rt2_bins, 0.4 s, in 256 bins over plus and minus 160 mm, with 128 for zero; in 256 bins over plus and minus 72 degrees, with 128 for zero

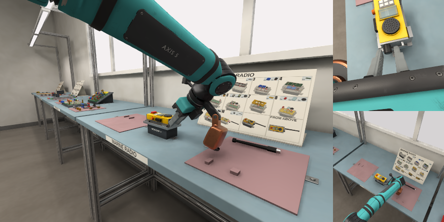R 661 147 71, -5 70 -71, 100 6 0, 24. Camera 277 -254 216, 64 75 -18, 76 -65 -1

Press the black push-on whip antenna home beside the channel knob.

0 130 119 135 127 128 128 186
